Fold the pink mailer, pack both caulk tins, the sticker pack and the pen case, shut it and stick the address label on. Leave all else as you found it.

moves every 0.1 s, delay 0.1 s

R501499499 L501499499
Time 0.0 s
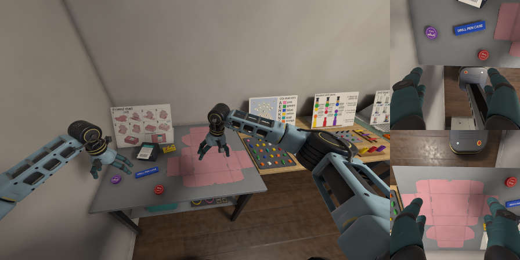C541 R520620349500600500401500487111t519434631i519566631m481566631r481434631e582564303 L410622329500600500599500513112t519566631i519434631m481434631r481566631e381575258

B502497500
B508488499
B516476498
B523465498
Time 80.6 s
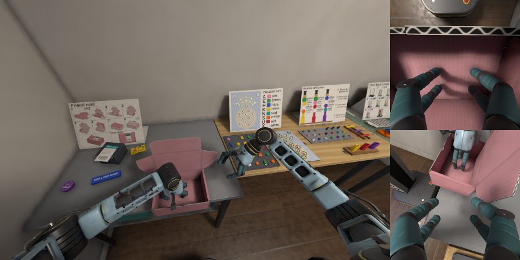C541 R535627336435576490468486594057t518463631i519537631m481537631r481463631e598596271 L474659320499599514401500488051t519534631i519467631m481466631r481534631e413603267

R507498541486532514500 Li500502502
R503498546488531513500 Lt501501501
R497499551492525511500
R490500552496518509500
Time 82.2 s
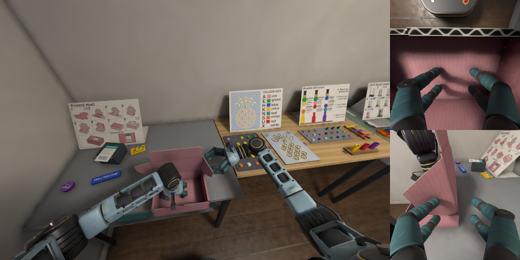C541 R512627339408538490489500599055t519466631i519537631m481537631r481463631e581608271 L473659320498599514401500488051t519534632i519467631m481466631r481534631e413603267

R466501500 Lt501500500
R481501501500500502500t500497501
R493500501
Li500502501
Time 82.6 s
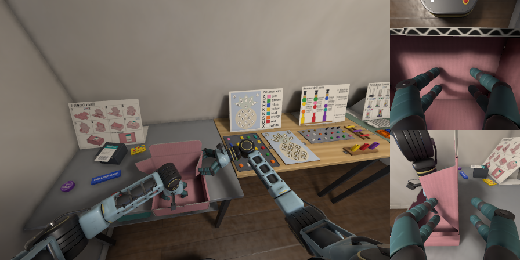C541 R504628339407534489488499599059t519461631i519537631m481537631r481463631e577610272 L474659320498599514401500488051t519534631i519466631m481466631r481534631e413603267

hold
hold
R498500496t500499500i500495500m500495500r500505500
R498500493
R496500494i500495500m500495500r500505500
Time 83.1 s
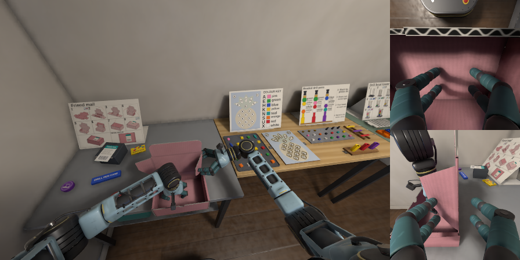C541 R504628339407534489488499599059t519461632i519536631m481536631r481464631e577610272 L474659320498599514401500488051t519534631i519466631m481466631r481534631e413603267

R494500498i500495500m500495500r500505500
R491500502i500495500m500495500r500505500
R489500503i500495500m500495500r500505500 Li500502502
R488500503i500494500m500494500r500505500
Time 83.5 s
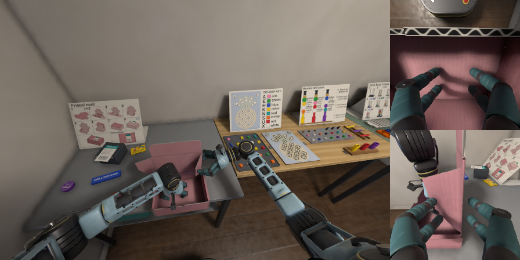C541 R503627338407534489488499599053t519460631i519529631m481530631r481471631e576610272 L474659320498599514401500488051t519534631i519466631m481466631r481534631e413603267

R488500503i500494500m500494500r500505500
R489500503i500494500m500494500r500505500 Lt501500502
R489501503i500494500m500494500r500501500
R490501503i500494500m500494500r500499500
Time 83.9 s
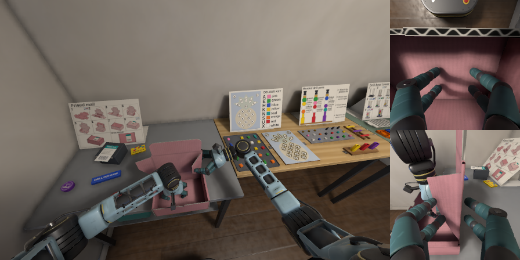C541 R499627339407534489488499599047t519460631i519523631m481523631r481475631e574610273 L474659320499599514401500488051t519534631i519466631m481466631r481534631e413603267

R491501503i500494500m500494500 Lt501500501i500503501
R492500503i500494500m500494500
R493500504i500494500m500494500
R494500504i500494500m500494500
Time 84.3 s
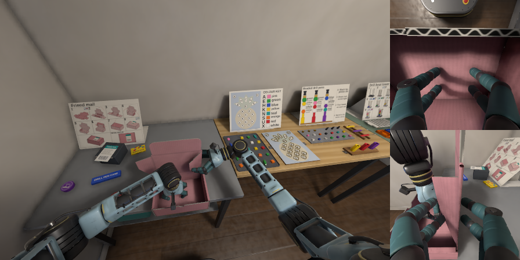C541 R497628340407534489488500599040t519460631i519516631m481517631r481473631e573610275 L474659320498599514401500488051t519534632i519466631m481466631r481534631e413603267

R494500504i500494500m500494500
R495500504i500494500m500494500 Lt501500500
R495500504i500494500m500494500
Ri500494500m500494500
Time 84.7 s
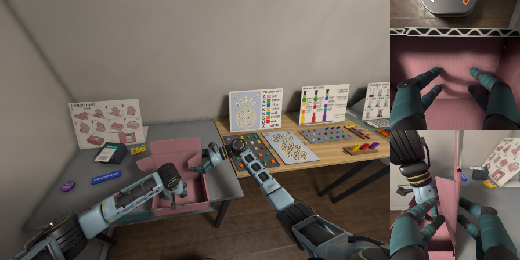C541 R496628342407534489488500599034t519460631i519510631m481511631r481473631e572610276 L474659320498599514401500488051t519534632i519466631m481466631r481534631e413603267

R497500502t500505499i500493496m500493496r500508498
Rt500517497i500478487m500479487r500525492
R498501501t500528493i500467474m500468475r500539481 Li500502500
Rt500527492i500468473m500468474r500539478
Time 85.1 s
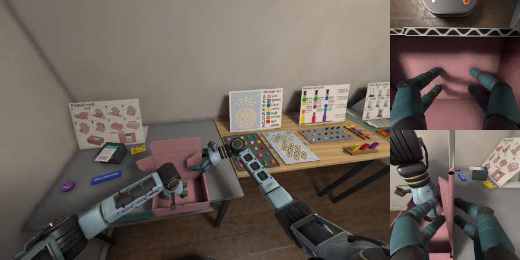C541 R495628342407534489488499599012t519470630i519499627m481500627r481480630e571609276 L474659320499599514401501488051t519534631i519466631m481466631r481534631e413603267

Rt500517495i500475478m500473477
Rt500515495
hold
Lt500501501i500504501
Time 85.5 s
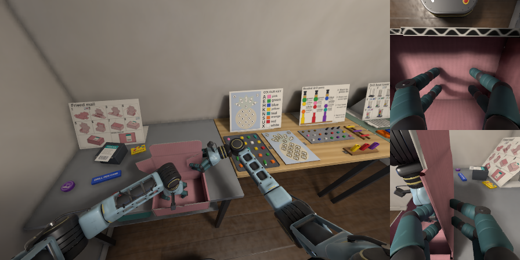C541 R495628342407534489488500599004t519476628i519497626m481498626r481480629e571609277 L474659320498599514401500488051t518533631i519466631m481466631r481534631e413603267

hold
R501500500t500507498i500486490m500485490r500520492
R502500499t500499500i500499500m500499500r500499500
R505500499t500498500i500502500m500502500r500498500 Lt501501502
R507500499t500496500i500504500m500504500r500496500
R515500500t500490501i500519502m500518502r500490501
R527500502500500499500t500480502i500540503m500538502r500481501 Li500505501
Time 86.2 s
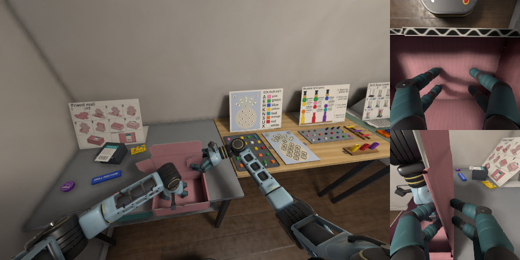C541 R497628342407534490489499599013t519472629i519501627m481503628r481476630e573609276 L474659320498599514401500488051t519533631i519466631m481466631r481534631e413603267

R538499503500500497500t500479501i500545500m500538501r500479500
R545499504500500495500t500483500i500526501m500523501r500490500
R550499503501500492500t500494500i500508500m500508500r500501500 L500503498
R556498502501500487500t500505501i500498501 L504484499i500504501
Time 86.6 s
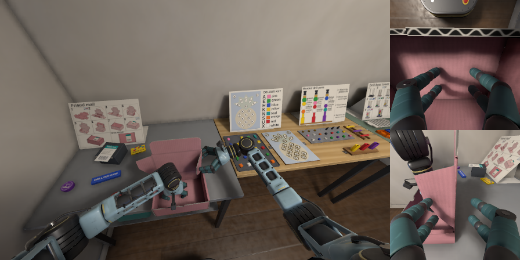C541 R510627343408538490489500599074t519449630i519540630m481537630r481458631e580607274 L474659320498599514401499488051t519534632i519466631m481466631r481534631e413603267

R550497487506494484500t500511501i500497501m500499501 L509463499
R535496462513483482500t500513501 L513444500t500500499i500501500
R519497440518473482500 L502442498499494496500i500498499
R509498430521467482500e533486479 L480451495495485491500i500497499
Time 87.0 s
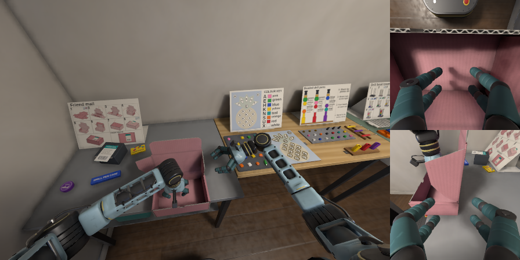C541 R525627335418555486479493598061t519460631i519537631m481537631r481463631e592603268 L477646319498599515401500487048t519534632i519470632m481466631r481534631e414600269

R501499433521465483500 L457464492491476485500
R492500444521465483500 L441476490488471482500i500498500
R483501457521465483500 L434483489487468480500
R476502470521465483500 L432487489487467480500
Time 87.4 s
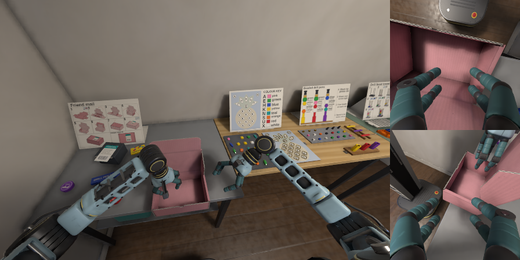C541 R526627316436573475445480581058t519463632i519537631m481537631r481463631e598599265 L466635317510599507407512465051t519534631i519467631m481466631r481534631e405600264

R471502478521465483500 L434488490487467480500
R467502484521465483500 L437489493487467480500
R464502487522466483500e468495541 L444490499487467479500
R460503489522466483500e466485547 L451492507487467479500
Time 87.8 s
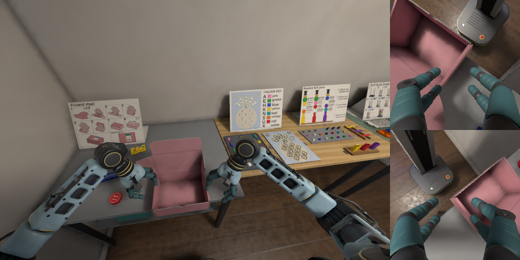C541 R517628307468592476411480541058t519463632i519537631m481537631r481463631e591599277 L443630314535594500436524427051t519534631i519467631m481466631r481534631e389597247

R454506495521468484500e459479550 L460494514487467480500
R446511504518472486500e444484546 L466496521487468480500
R440518514516477489500 L471497525487468480500
R437525521513483492500 L474497527488467480500
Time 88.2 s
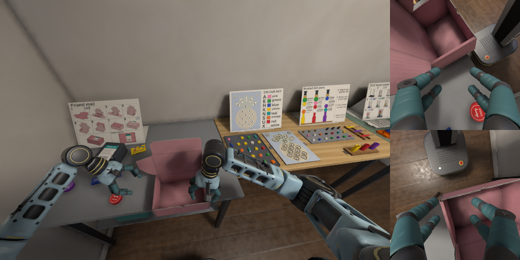C541 R501632308493599491400493503058t519463632i519537631m481537631r481463631e573594293 L429628320557582503475521405051t519534631i519467631m481466631r481534631e388597244

R445536525513489496500 L476497529488467480500
R460550526514494499500 L478498533489467480500
R477556523513497501500 L482498540491470482500
R489553518511499502500 L488499549495476486500
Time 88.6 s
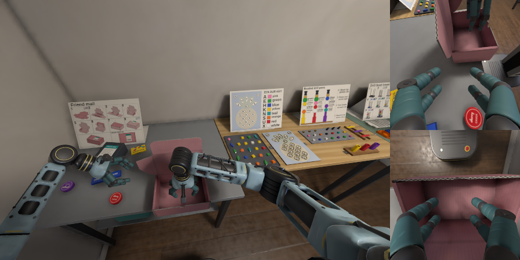C541 R484645317501600506401501489058t519463632i519537631m481537631r481463631e558594295 L422627331571568517517507402051t519534631i519467631m481466631r481534631e392599247

R495544511507500503500 L501500548498484490500
R498535505 L517500540501491492500
R500524500 L531500524502497493500
R501513498 L538500509504502494500
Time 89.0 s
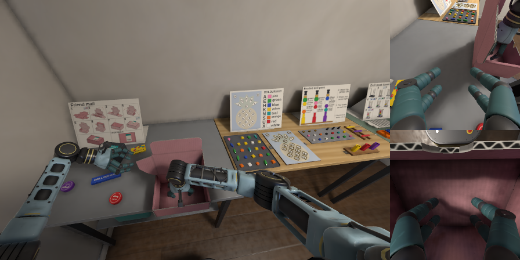C541 R481659321499599514401501488058t519462631i519537631m481537631r481463631e555597293 L422627347576558528535500406051t519534631i519467631m481466631r481534631e398599257

R502512498t500501500 L536502492504507494500
L528503476503511493500
Ri500501501 L522502464502513492500
L519502458502514491500t499499500
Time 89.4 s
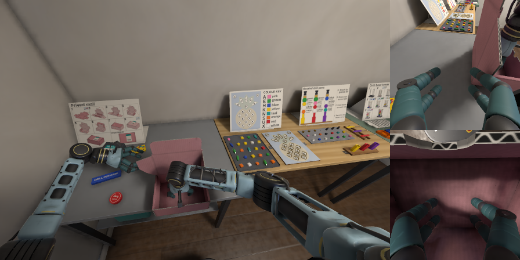C541 R481659322499599514401501488058t518462631i519536630m481537631r481463631e555597294 L433627344583551523527501404051t519534631i519467631m481466631r481534631e400603254

L525502464502513490500
Rt500502501i500502502 L534502475502510490500
Rt500503501 L542501490502507490500t500502500
L546501502501504491500
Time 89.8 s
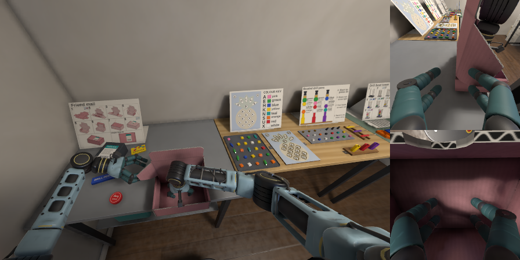C541 R481659322499599513401500488058t518461631i519536630m481537631r481463631e555597294 L441628333589542514515501401048t518531631i519467631m481466631r481534631e401606250

Ri500503502 L541501508501502493500t501504500
Rt500504501 L526500508t501504500
Ri500503502 L512500504
Ri500503502 L503500502500499500500
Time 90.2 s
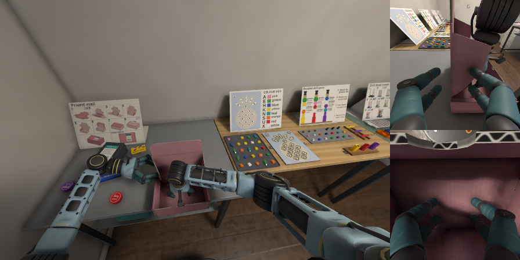C541 R481659322498599513401500488058t518462631i519536631m481537631r481463631e555597294 L454628334593534511511501401052t519534631i519467631m481466631r481534631e407609252

Rt500504500
hold
L502500500t500501500i500505500m500505500r500495500
L504500499t500500501
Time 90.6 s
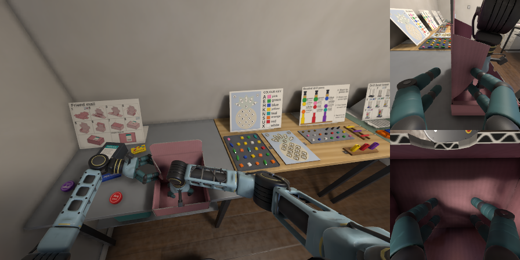C541 R481659322498599513401500488058t518462631i519537631m481537631r481463631e555597294 L454628334593534511512501401052t519535631i519467631m481466631r481534631e407609252

Ri500503501 L506500497i500505500r500495500
L509500499i500505500m500505500r500495500
L512500502i500505500m500505500r500495500
Rt501504501i500503501 L512500505i500506500m500505500r500495500
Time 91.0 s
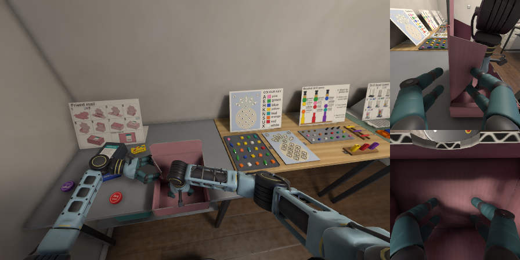C541 R481659322498599513401500488058t518463631i519537631m481537631r481463631e555597294 L456628333593534511512501401046t519535632i519472631m481472631r481528631e408610251

L511500506i500506500m500505500r500495500
L509500506t500500499i500506500m500505500r500495500
Ri500503501 L508500505i500506500m500505500r500495500
L507500505i500506500m500505500r500501500
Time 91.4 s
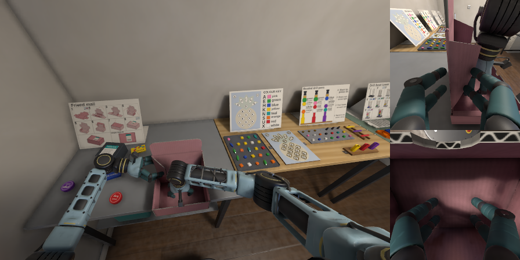C541 R481659322498599513401500488058t519463631i519537631m481537631r481463631e555597294 L459628335593534511511501401040t519535631i519479631m481478631r481523631e410610253

L506500505i500506500m500505500r500502500
Rt500505500 L505500505i500506500m500505500r500502500
L505500505i500506500m500504500
L504500505i500506500m500504500
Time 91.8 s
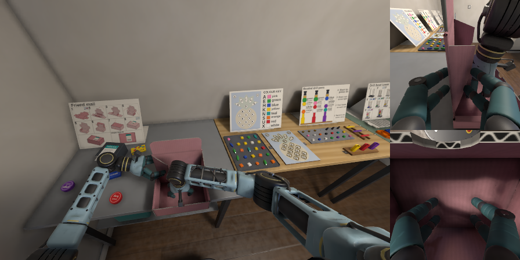C541 R481659322498599513401500488058t519463631i519537631m481537631r481463631e555597294 L461628336593534511512501401034t519535631i519485631m481483631r481524631e411610254

Ri500503501 L503500505i500506500m500504500
L503500505i500506500m500504500
L502501505i500506500m500504500
L502501504m500504500r500499500
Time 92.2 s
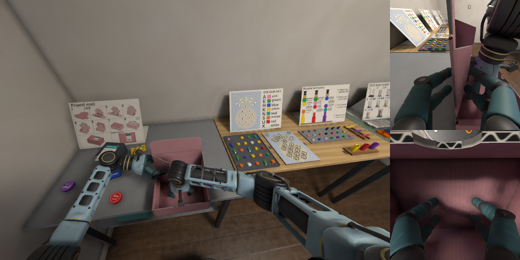C541 R481659322498599513401500488058t519463631i519537631m481537631r481463631e555597294 L462628338593534511512501401027t519535631i519492631m481488631r481525631e411609256

Rt500504501 Lm500504500
L501500501m500504500r500499500
Lm500505500
hold
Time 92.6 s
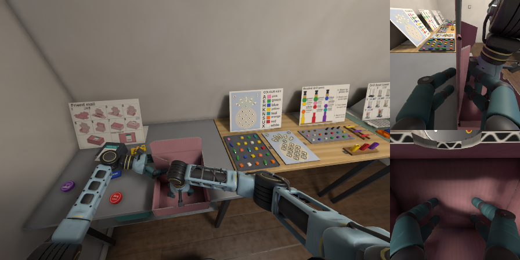C541 R481659322499599513401500488058t519463631i519537631m481537631r481463631e555597294 L462628339593534511512501401024t519535631i519495632m481492631r481525631e412609256

Lt500489498i500516491m500514493r500483495
Lt500477495i500530479m500526482r500467486
Lt500470490i500538468m500533472r500458476
Lt500479492i500531473m500528476
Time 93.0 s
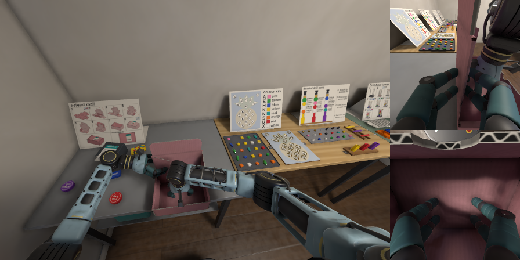C541 R481659322499599513401500488058t519463631i519538631m481537631r481463631e554597294 L462628339593534511512501401004t519524629i519503628m481502627r481520630e412609256

Lt500481493
Rt500503500 Li500530473m500527477
Ri500502502
L499500498t500491497i500517488m500515490r500479491
L499500494t500500499i500500501m500501500r500501500
Ri500502501 L497500492t500502500i500498500m500498500r500502500
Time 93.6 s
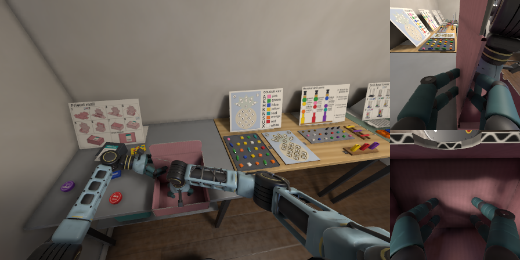C541 R481659322498599513401500488058t519463631i519537631m481537631r481463631e555597294 L462628338593534511512501401004t519523629i519503628m481501627r481520630e411609256

L495500493t500504500i500496500m500496500r500504500
L486500494500501501500t500511501i500482500m500483501r500511500
L473500494t500524502i500459500m500460501r500520501
R498507499502501500500i500501501 L461500493500501503500t500526501i500453498m500455499
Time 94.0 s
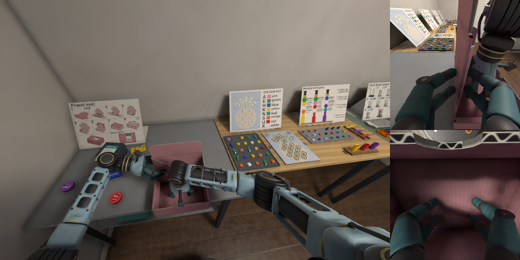C541 R481659322498599513401500488058t519463631i519538631m481537631r481463631e555597294 L458628336593535511511501401035t519537630i519486630m481484630r481530630e409609253

R493497501504501500500 L455500493499500504500t500522499i500469499m500473500r500510500
R485492506506501501500 L450499490499500508500t500506500i500490500m500491500r500503500
R477490514507501501500t500501500 L444497487498500513500t500493501m500502501
R473492520507501501500t500498500i500500499 L449496484500504520500t500487501i500504501
